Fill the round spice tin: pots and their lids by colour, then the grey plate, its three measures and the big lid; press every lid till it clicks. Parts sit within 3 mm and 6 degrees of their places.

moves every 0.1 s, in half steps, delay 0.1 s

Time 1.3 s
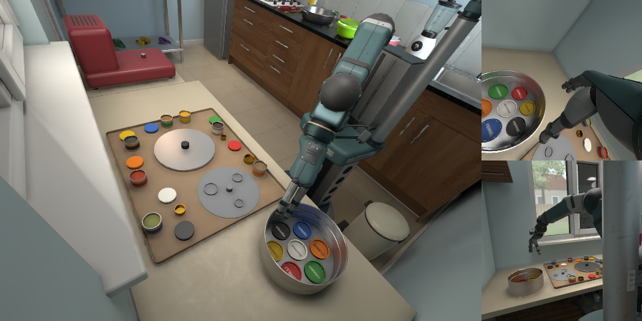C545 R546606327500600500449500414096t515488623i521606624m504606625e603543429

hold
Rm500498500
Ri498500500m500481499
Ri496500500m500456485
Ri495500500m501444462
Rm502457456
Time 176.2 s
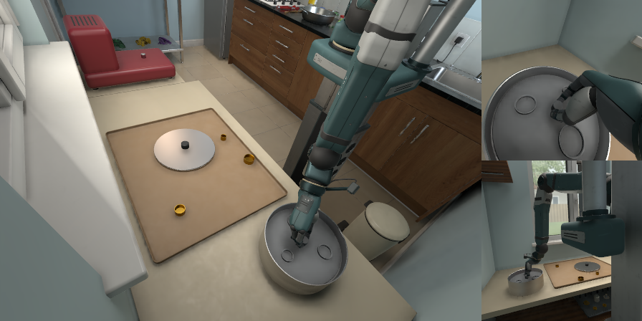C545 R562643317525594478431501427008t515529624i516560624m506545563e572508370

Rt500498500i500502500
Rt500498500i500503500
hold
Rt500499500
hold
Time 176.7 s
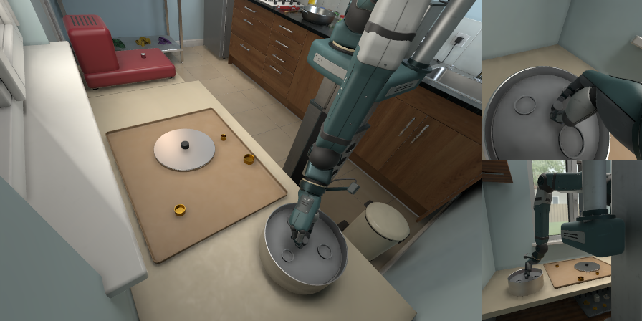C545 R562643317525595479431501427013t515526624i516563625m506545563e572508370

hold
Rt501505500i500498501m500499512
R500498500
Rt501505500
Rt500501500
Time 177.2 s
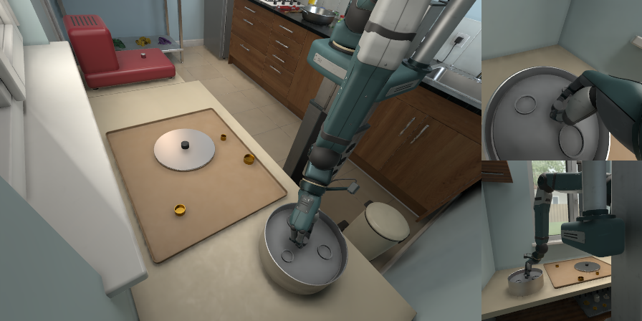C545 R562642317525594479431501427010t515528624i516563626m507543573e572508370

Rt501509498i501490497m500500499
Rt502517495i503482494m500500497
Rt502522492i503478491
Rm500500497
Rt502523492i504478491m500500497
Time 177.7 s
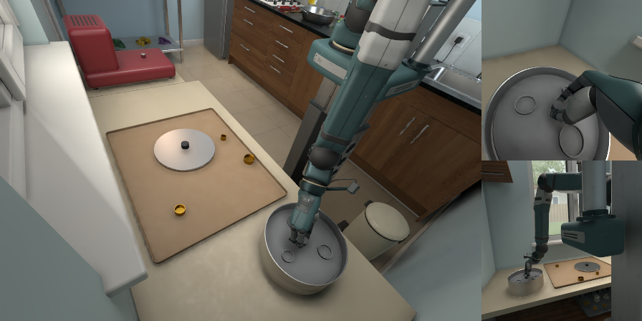C545 R562642317525595479431501427008t515529624i516561625m507544572e572508370

Rm500500497
Rm500500497
hold
Rm500500497
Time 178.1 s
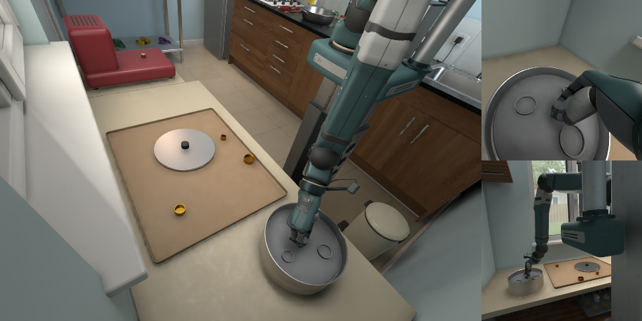C545 R562642317525594478431501427007t514530624i516560625m507544568e572508370

hold
R500498500499502498500
R500494500m500500497
R500490500497506497500
R500488500494508496500
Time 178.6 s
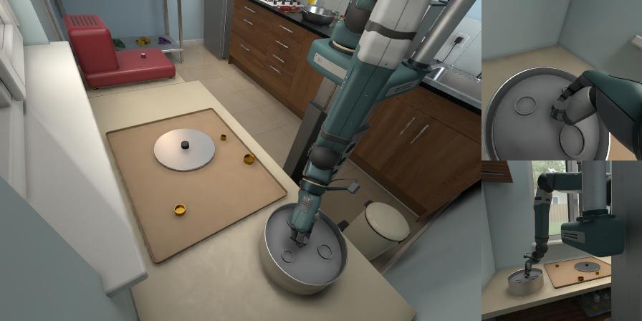C545 R562642317525594478431502428007t514530624i516560625m507544565e572507370

R501492502496508495500
R501494502
hold
hold
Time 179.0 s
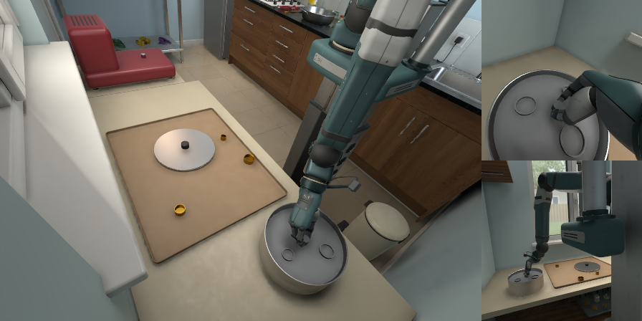C545 R562640317527593474428502431007t514530624i516560625m507544563e573506370

R500500500
R498500501497502499500
R499500503495506498500
R500504504496506495500
R501508502
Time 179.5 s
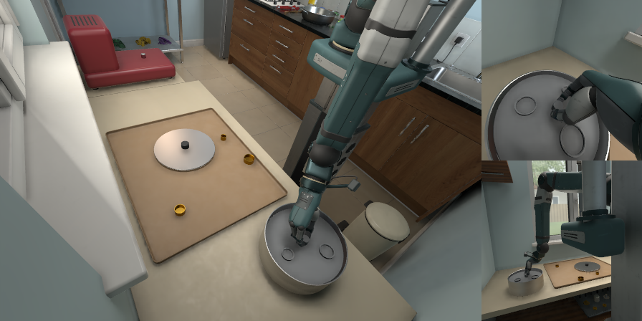C545 R562640317527592472426501433007t514530624i516560625m507544563e572507370

R502510499
R502508499
R500506500
hold
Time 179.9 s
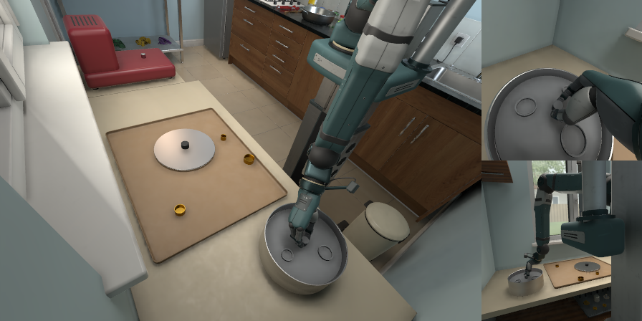C545 R562642317528592472426502433007t514530624i516560625m507544563e572508370

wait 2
Rt502512497i502489496
R501498502t500500501i500499500
Rt500498500i500502500
Rt500496500i500504500
Rt501494499i500508499m500500502
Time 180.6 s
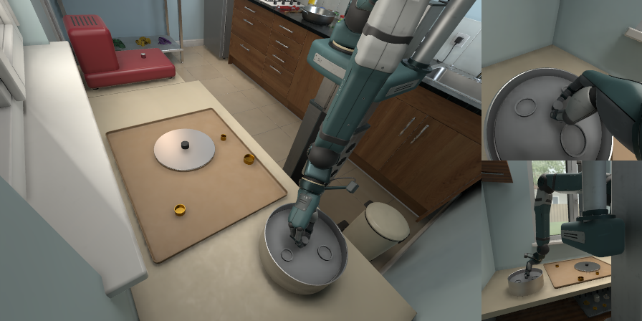C545 R562642317528592472426502433009t514528625i516561626m507544563e572508370

R500498500i500508500m500499505
R500486500t500498500i499505500m500500506
R499470503t500501500m500500506
R489458523501502502500m499500506
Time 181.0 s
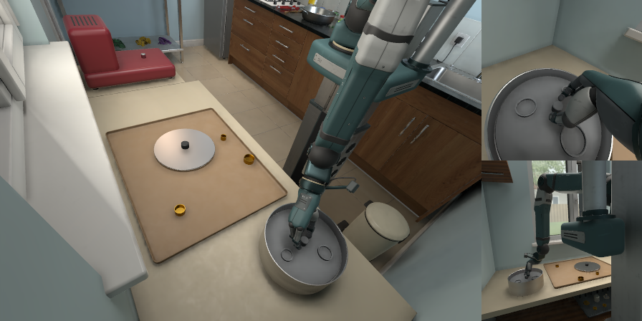C545 R562641317528592472426502433019t515523624i516570625m507543568e572508370

R475454548503504503500m499500502
R462466574506506504500m500500502
R453482592507508506500m500500502
R448494601507508508500
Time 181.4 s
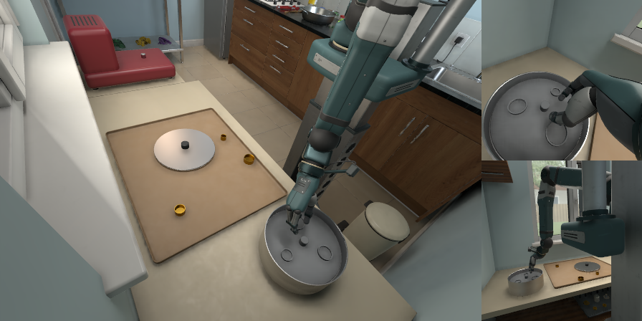C545 R558633326525593473424502435017t515524624i515570625m506544572e570498375

R449500602509510507500
R446504601509512507500
R447506603509512507500
R447506603509514507500
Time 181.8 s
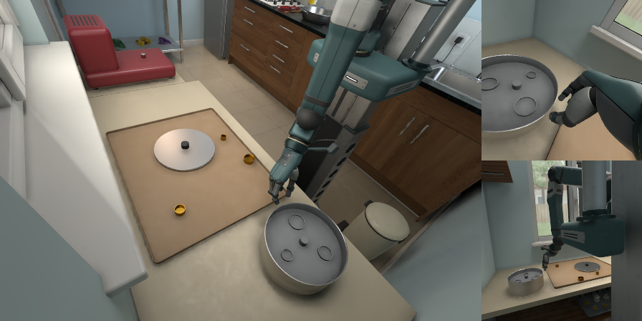C545 R547633347519595476419501441017t515524624i515570625m506543574e560495382

R447504603508516505500
R445504604510516505500
R445504604511516507500
R446506606510518505500
